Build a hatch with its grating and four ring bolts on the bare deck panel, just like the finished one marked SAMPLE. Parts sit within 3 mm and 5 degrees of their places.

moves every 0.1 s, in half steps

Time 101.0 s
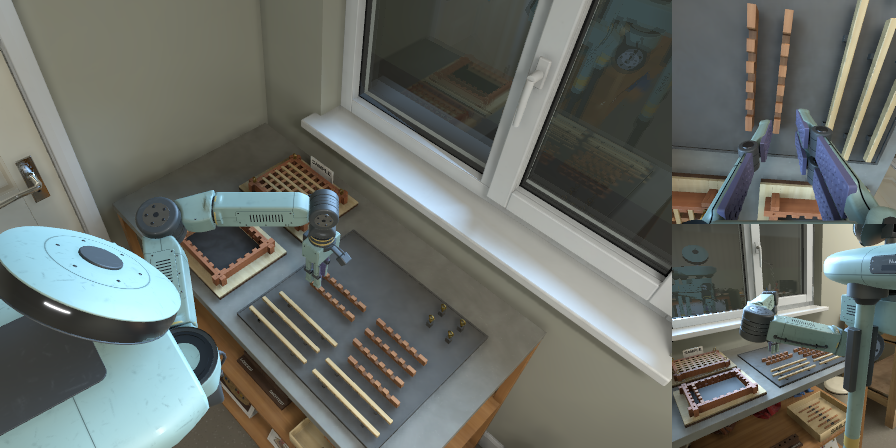C549 R502792458497600500433498426027e412737452

R557526457500522492500
R540530469500512494500
R521526484500506497500
R505516494
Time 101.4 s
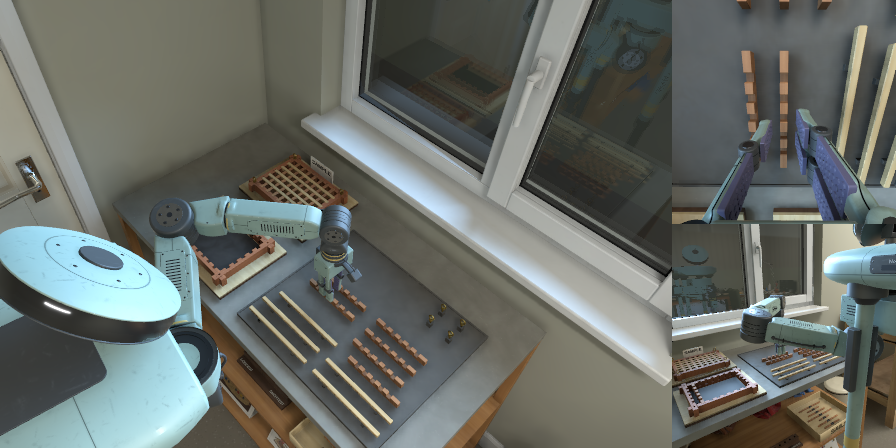C549 R509798453500600500427500432027e418740455

hold
hold
hold
R501510501
R501520501
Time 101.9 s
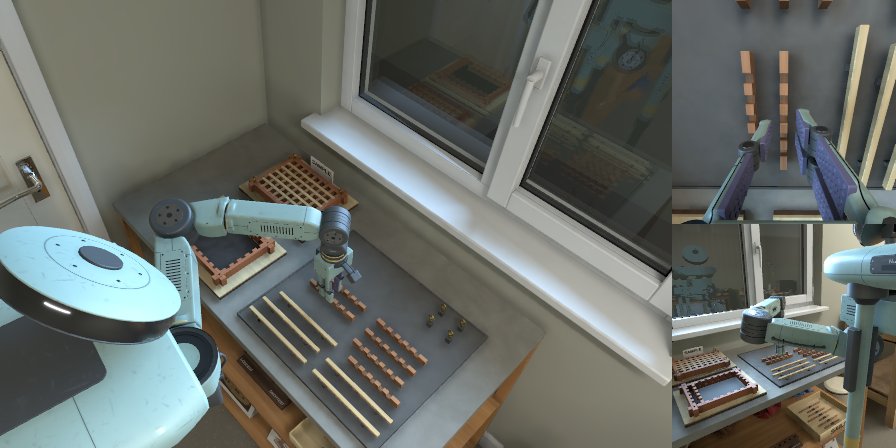C549 R509799453500600500427500432027e418741455

R500528500
R500530500
R500524500
R500516500
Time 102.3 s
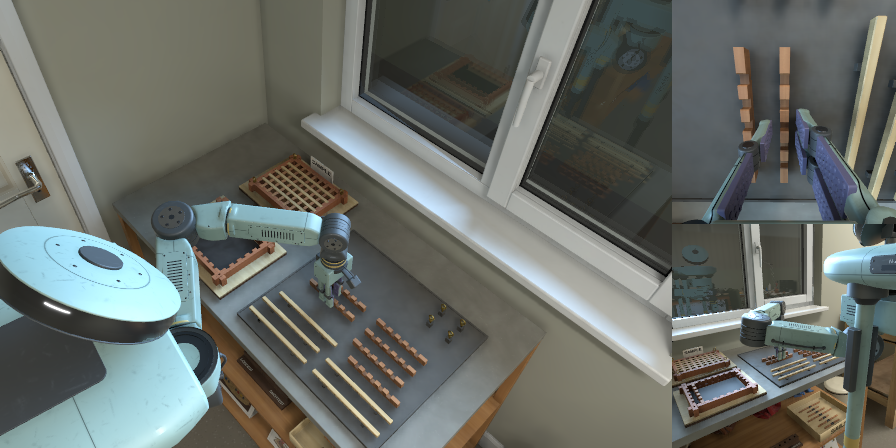C549 R509804453500600500427500432027e418744455

R500506500
R500502500
hold
R500500500500500500474
hold
